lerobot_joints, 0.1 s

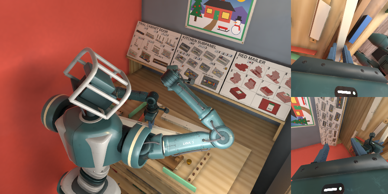R joints 123 65 -70 128 85 -85 -47, 414 -212 534, 84 17 -51, -45 -31 -84, 70. L joints 79 -3 -85 80 79 -92 -4, 416 -102 153, -1 -2 -100, -100 -8 1, 19. Torso joints 432. Base. Camera -528 -510 1154, 72 34 -61, 45 -89 3
{"right_j1.pos": 123.0, "right_j2.pos": 64.8, "right_j3.pos": -69.6, "right_j4.pos": 128.5, "right_j5.pos": 84.6, "right_j6.pos": -85.5, "right_j7.pos": -46.7, "right_grip.pos": 63, "left_j1.pos": 79.0, "left_j2.pos": -2.5, "left_j3.pos": -85.4, "left_j4.pos": 79.6, "left_j5.pos": 79.0, "left_j6.pos": -92.0, "left_j7.pos": -3.8, "left_grip.pos": 18, "t1.pos": 431.7, "forward.pos": 0.0, "left.pos": 0.0, "turn_left.pos": 0.0}

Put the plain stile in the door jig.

{"right_j1.pos": 122.9, "right_j2.pos": 64.9, "right_j3.pos": -69.6, "right_j4.pos": 128.6, "right_j5.pos": 84.5, "right_j6.pos": -85.4, "right_j7.pos": -46.7, "right_grip.pos": 63, "left_j1.pos": 78.3, "left_j2.pos": -3.2, "left_j3.pos": -86.7, "left_j4.pos": 82.4, "left_j5.pos": 78.3, "left_j6.pos": -91.7, "left_j7.pos": -8.9, "left_grip.pos": 0, "t1.pos": 431.8, "forward.pos": 0.0, "left.pos": 0.2, "turn_left.pos": 0.0}
